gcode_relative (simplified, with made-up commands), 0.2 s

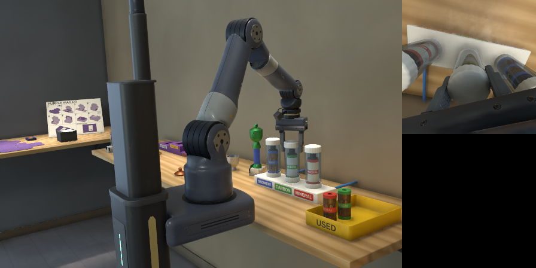R 521 133 166, 0 0 -100, -49 87 0, 57. Base. Camera -588 -1045 503, 51 84 -16, 85 -52 -5

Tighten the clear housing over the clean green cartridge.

G91 G1 X0.2 Y0.9 Z-0.4 A0.1 B-0.1 C-0.3 S66.6
